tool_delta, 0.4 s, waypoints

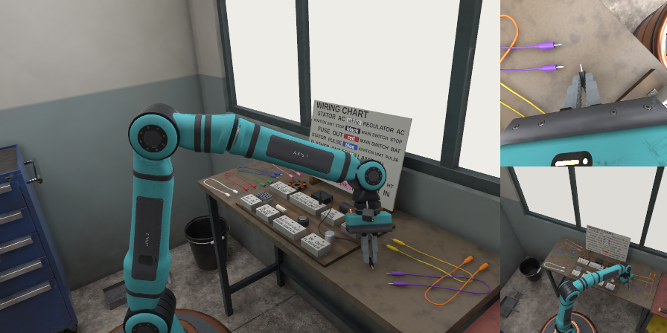R 263 626 781, -2 94 -35, -100 0 5, 9. Base. Camera 658, -4 39 92, 100 10 0

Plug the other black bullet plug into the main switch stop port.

R475549425495457528491
